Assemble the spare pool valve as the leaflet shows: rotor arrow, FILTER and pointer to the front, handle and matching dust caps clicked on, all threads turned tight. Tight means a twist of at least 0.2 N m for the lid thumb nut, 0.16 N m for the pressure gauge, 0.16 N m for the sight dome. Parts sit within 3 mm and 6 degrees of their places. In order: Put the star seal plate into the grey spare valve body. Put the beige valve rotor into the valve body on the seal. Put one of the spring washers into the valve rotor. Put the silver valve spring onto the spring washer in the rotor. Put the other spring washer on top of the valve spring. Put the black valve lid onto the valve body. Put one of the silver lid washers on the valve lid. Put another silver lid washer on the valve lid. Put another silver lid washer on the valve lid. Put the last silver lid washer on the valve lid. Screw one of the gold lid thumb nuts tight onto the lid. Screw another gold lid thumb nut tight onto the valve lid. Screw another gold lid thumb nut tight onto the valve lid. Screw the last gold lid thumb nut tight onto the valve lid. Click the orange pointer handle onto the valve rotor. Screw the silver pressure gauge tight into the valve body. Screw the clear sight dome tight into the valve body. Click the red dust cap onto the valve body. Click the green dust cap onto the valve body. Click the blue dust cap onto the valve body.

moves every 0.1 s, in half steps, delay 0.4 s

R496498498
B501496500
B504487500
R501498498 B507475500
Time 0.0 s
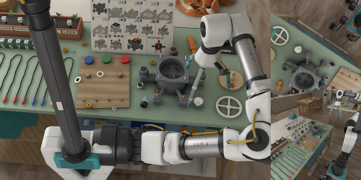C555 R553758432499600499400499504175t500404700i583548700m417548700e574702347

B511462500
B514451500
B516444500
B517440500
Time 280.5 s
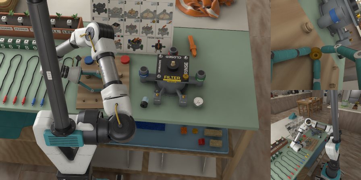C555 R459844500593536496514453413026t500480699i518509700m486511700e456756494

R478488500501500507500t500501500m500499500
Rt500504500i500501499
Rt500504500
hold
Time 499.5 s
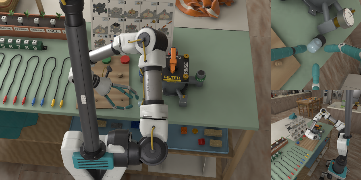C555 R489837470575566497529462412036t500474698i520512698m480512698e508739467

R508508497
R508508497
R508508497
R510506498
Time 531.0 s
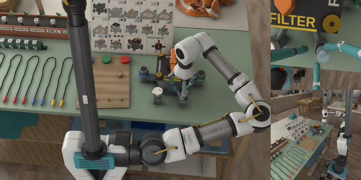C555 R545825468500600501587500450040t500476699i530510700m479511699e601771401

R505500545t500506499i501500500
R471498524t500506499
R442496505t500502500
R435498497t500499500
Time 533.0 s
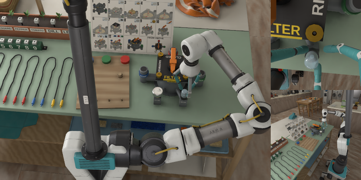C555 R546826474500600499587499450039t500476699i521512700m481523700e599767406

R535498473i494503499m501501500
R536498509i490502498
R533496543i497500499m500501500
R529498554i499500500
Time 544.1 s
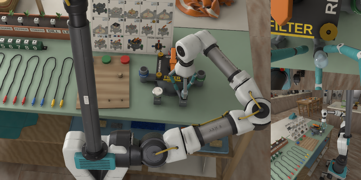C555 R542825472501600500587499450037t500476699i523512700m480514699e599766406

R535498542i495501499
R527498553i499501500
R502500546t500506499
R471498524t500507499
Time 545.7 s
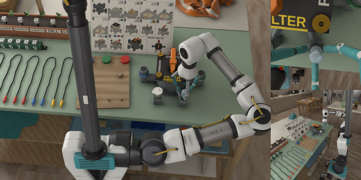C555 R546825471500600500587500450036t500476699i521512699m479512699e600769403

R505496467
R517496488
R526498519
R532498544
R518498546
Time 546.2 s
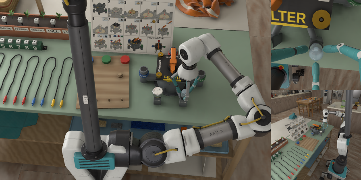C555 R547825468500600500587500450036t500476699i521512699m479512699e601771400

R486498533t500507499
R454498513
R435496502t500501500e488470530
R444496488t500499500m499495500e493480514
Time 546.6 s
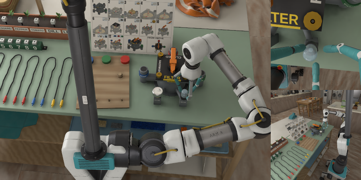C555 R551825474500600499587500450036t500475700i521512699m479512699e600770401

R468496469m496487500
R501498452502502501500m502489499
R526498442m501498500
R534498457i496503500m501501500
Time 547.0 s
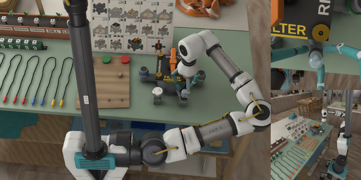C555 R544825474500600499587499451039t500477699i521512699m477520700e599766406

R537498489i492503499
R536498526i490502499m500501500
R533498552i498501500
R518498553
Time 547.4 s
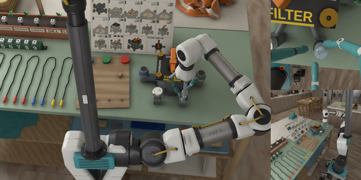C555 R546825467500600501587501450037t500476699i524512700m479511700e601771400

R488500534t500507499
R454498513i501500500
R435496502t500501500
R444496488t500499500e492482516
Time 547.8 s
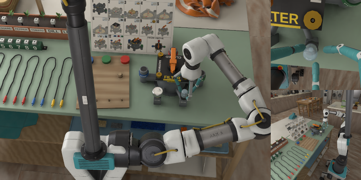C555 R551825473500600500587500450037t500473700i520513699m479512700e601771401

R468496469m496487500
R500496453m502489499
R524498441m501498500
R534498457m500501500
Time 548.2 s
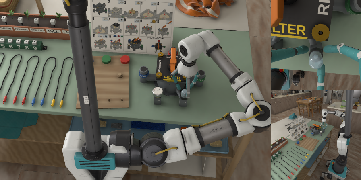C555 R544825474500600500587500450040t500476700i521513700m477520701e599767406

R538500490i491503499m500502500
R536498526i491501499
R533498552i498500500
R517498553t500504499i500501500
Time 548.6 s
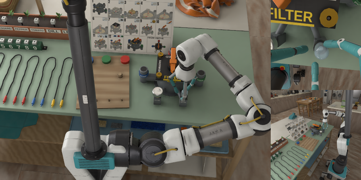C555 R545825467500600501587500450039t500475700i527512700m479511700e601771400

R488498534t500507499
R455498514i501500500
R435496502t500501500e487470531
R444496488t500499500
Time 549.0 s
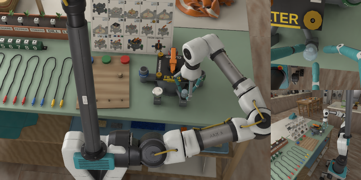C555 R551825474500600500587500450036t500475699i520513700m479512700e601771401

R468496469m499491500
R500496453m502489499
R526498442m500497499
R534498457m499499500
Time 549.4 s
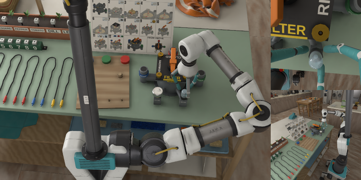C555 R544825474500600500587500450040t500477699i521512700m477521701e599766406

R538498490i492503499
R536498526i491501498
R533500552i498500500
R517500553
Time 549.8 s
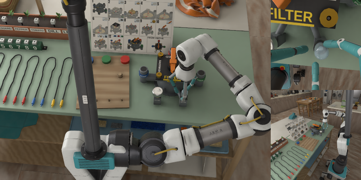C555 R546825467500600501587501450037t500476699i524513700m479512699e601771400

R488500534t500507499i501500501
R459496511i501500500
R444496495t500501500
R458496486t500499500
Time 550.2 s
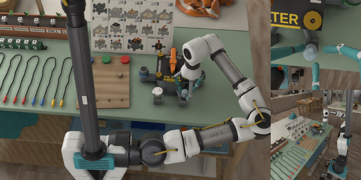C555 R551826474499600500587500450036t500475700i520512700m479512700e601771401

R488496479m500493499
R511496481m502492499
R517498484m500497500
R509498491m499499500
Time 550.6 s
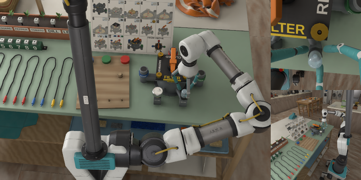C555 R545826474500600500587500450038t500476699i521512699m477518700e599768405

hold
hold
hold
Rt500505500i496497500m504498500
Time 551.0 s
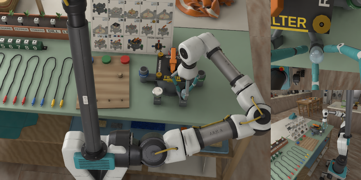C555 R546825471500600500587500450036t500476700i521512699m479511700e600770403

hold
Rt500505500i496498500m504498500
Rt500505500i496498500m504498500
Rt500501500i496498500m504498500
R498498499t500502500i499499500m501499500
Rt500511496i487492495m513492495
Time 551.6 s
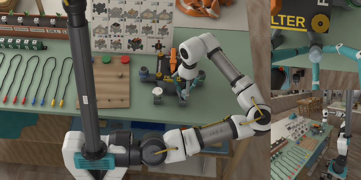C555 R546825471500600500587500450028t500480700i518510699m482510699e600770402

Rt500522492i474485489m526485489
Rt500529488i466481483m535481483
Rt500527489m534481483
R498496499500524500500e500496496
R499496497500568500500i467480484
R499496497500600500500
R499496497500608500500i466483484m532479484
R500496500500586500500i463487484m528476485
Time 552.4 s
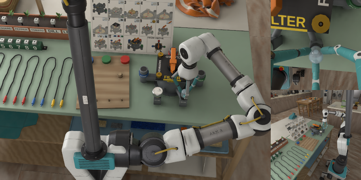C555 R546826471500600500586500450022t500483699i515509699m484509699e600770403

R502496501500554500500i461490483m525474485
Ri460492483m523472485
hold
R499498497500496500500i459493483m522470485
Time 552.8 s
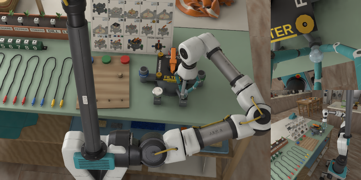C555 R546826471500600500552500415022t500483698i519503699m490513698e600769403

hold
Ri458494483m521469485
hold
Rt501526490i457495483m521468485
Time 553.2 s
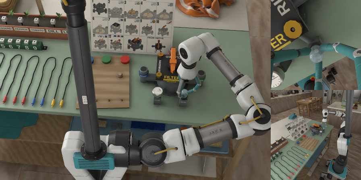C555 R546826471500600499538500408022t500484698i519504699m490513698e600769403

Rt500513496i479494493m513487494
R499496497t500501500i500499500m501500500
R499494497t500499500i501500500m499501500
Rt500499500i501501500
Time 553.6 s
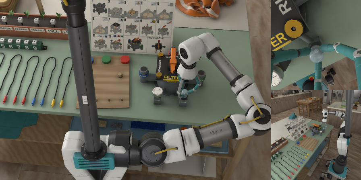C555 R546826471500600499541500409022t500483698i519505699m489512698e600769403

R498492499t500499500i501502500m498500500
R498492499t500498500i502502500m498500500
R496478498t500494500i503505500m492502500
R496458498t500493500i502506500m492501500
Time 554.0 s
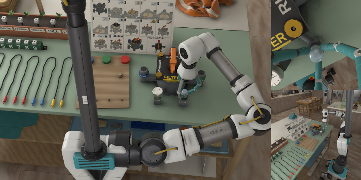C555 R546825471500600499540500409027t500481699i521505699m487514699e600769403

R493428501500496500500t500496500m493500500
R487400509500488500500i500503500m497499500
R469390527500478500500m499499500e475440543
R441392553501470498500i499501500
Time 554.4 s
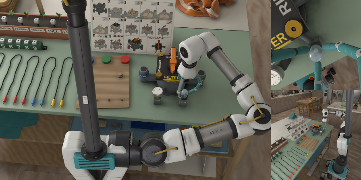C555 R546822471500600499540500408039t500474699i524511699m479515699e600769403

R411418581501464498500
R391452600501462498500
R380488610500460500500e419442621
R378514614502460501500e417458615
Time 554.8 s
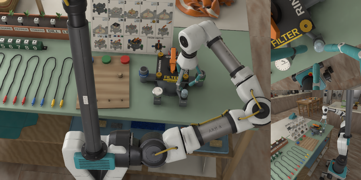C555 R542807475499600500549500413040t500474699i523513700m478514699e596760410

R379532612502460501500
R381546611502460501500
R385558609502462501500
R388566608504462502500
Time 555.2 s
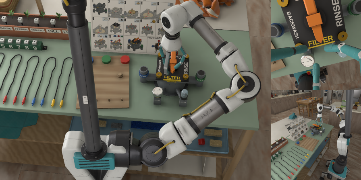C555 R524802493500600499567499426040t500474699i523513700m478514699e583748429

R389570604504462502500
R393576601504460502500e398534595
R398580595502462501500e400538583
R409580587503464499500
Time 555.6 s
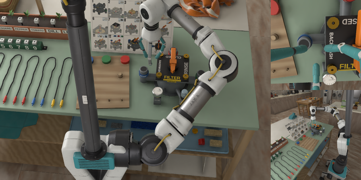C555 R503812513500600499583499445040t500474699i523513700m478514699e567747448

R422576573504470500500
R437570561504474500500
R452562543504478502500
R467554531502484501500
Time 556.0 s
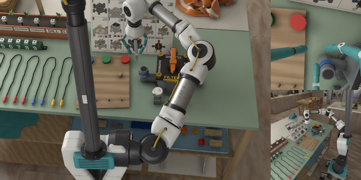C555 R486825529500600499593499464040t500474699i523513700m478514699e549752463

R479538516502490501500
R489522508
hold
hold
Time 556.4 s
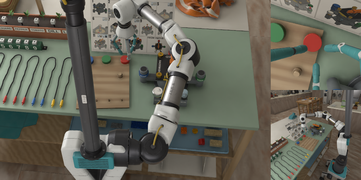C555 R479836537500600499597500475040t500474699i523513700m478514699e539759470

hold
R499510497t500497500i503502500m497501500
R497520496t500491500i508505500m492504500
R497536496
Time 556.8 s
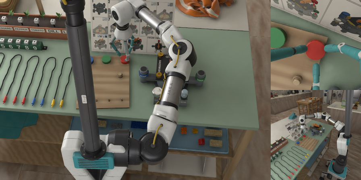C555 R478838538500600500597500476040t500474699i523513700m478514699e538761471

R497540496
R499530497
R499516497
hold
hold
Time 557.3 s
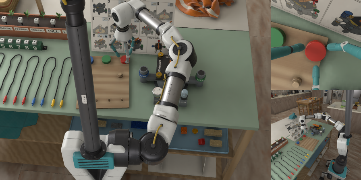C555 R478842538500600500597500476057t500465699i530517700m470517699e538763471

hold
Rt500504500i496497500m504497500
hold
Rt500504500i496497500
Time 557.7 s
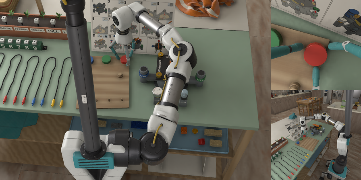C555 R478845537500600500597500476058t500465699i531518700m470518699e539764471

Rt500504500i495498500m504498500
Rt500504500i495498500m504498500
Rt500504500i495498500m504498500
Rt500503499i495497498m505497499
Rt500511497i485491495m515492496
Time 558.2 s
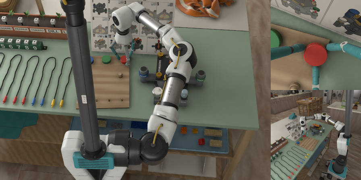C555 R478845537500600500597500476047t500470699i526515700m474515699e539764471

Rt500519494i476486491m524486491
Rt500520494i474485491m526485490
hold
Rm525484491
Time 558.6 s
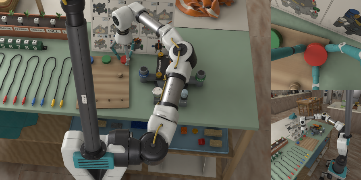C555 R478845537500600500597500476042t500472699i523514699m476514699e539764471

R496494498i475485491
R496488498
R501474498
R505454498
R521434497500496500500
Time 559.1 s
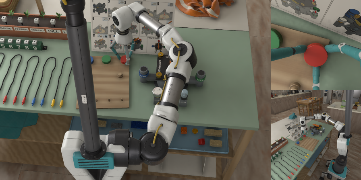C555 R478845537500600500597500476041t500473698i523514699m477514699e538764471

R542414496500492500500
R568400497501486498500
R595390497501484498500e544456468
R610388498501482498500e550456462
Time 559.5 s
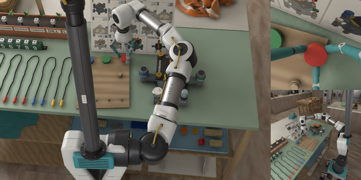C555 R480838537500600500597500477041t500473698i523514699m477514699e539762471

R623390498498480499500
R631398497498480499500i477487492m524481491
R640408497498480499500
R646428498501480498500i477489492m523479490
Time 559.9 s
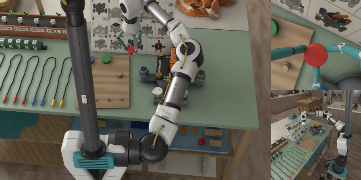C555 R493823538500600501599500485041t500473698i522512699m477516699e546754465

R650452497501480498500
R637492498499482497500
R613536497498484499500
R577568497498486499500
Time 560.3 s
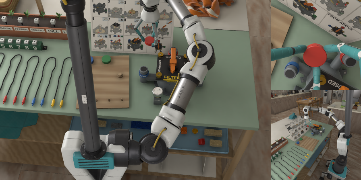C555 R518806538500600501600500498041t500473698i521513699m476514699e556750458

R544582497501488498500t500519495i479485492m526484490e532538493
R519574498501490498500e521530494
R504560497
R499542497
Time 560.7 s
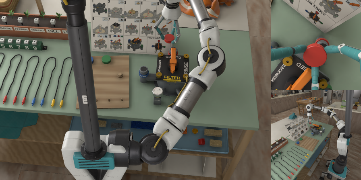C555 R537812538499600500600501507041t500473698i521514699m475512699e564753454

hold
hold
hold
Ri477488492
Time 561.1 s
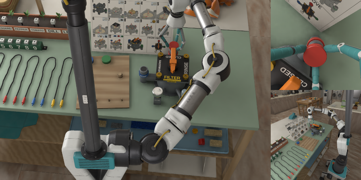C555 R538821538500600500599500511041t500473698i522512699m475514699e567757453

R499498497
hold
R498500499
R499502502
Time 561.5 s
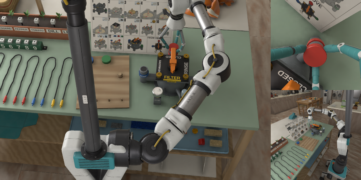C555 R538823538500600500599500511041t500473698i521512699m475514699e567758453

R499508502
R498514499
R496518498
R497520496
R498518499t499519495m526481489
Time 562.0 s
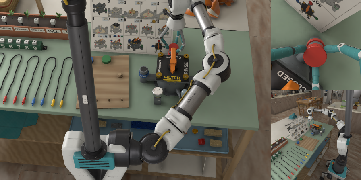C555 R538823538500600500599500511041t500473698i521512699m475514699e567758453

R499518497
R499516497
R499518497
R498518499
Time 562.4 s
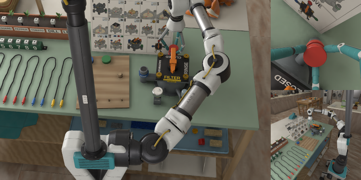C555 R538827538500600500599500511041t500473698i521512699m475514699e568760453

hold
R499508497
R499500497
R499496497
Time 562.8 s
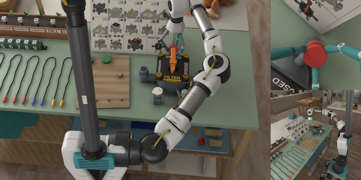C555 R538828538500600501599500511041t500473698i521513698m475514698e568760453

R499492497i478488493m526482491
R499492497
hold
hold
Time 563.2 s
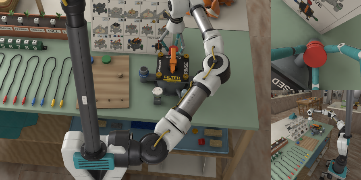C555 R538828538500600500599500511041t500473698i521513699m475514698e568760453

R497492496t499514497i484491495m520486493
Rt500505499i495497499m507495498
R497490496t500499500i501500500m500501500
Ri501501500m499501500
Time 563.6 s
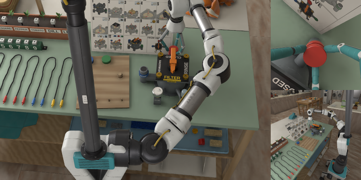C555 R538828538500600500599500511041t500473698i521513699m475513699e568760453

R497488496t500499500i501501500m499501500
R498486499t500498500i501501500m498501500
R496472503t500495500i505503500m496502500
R496454509t500495500i507504500
R482436527500502500500
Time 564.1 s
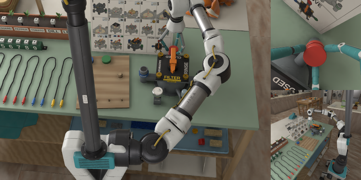C555 R538827538500600500599500511046t500470699i524514699m473515699e568760453

R465426545
R430428557500504500500t500500501
R396438558500504500500
R367454549501506498500
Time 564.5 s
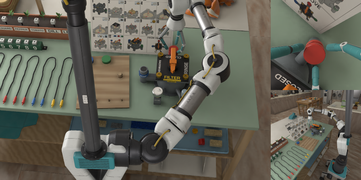C555 R538822539500600500599500511056t500465699i529517699m470517699e565758454

R353472537501506498500m500501501
R346490525501506498500
R344504515
R343516504502506501500
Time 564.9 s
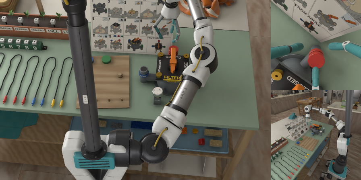C555 R524810549499600500600501508058t500465700i531518699m469517699e548754464

R343526497502506501500
R346536487502506501500e422514522
R350546483500506500500
R357556473500506500500
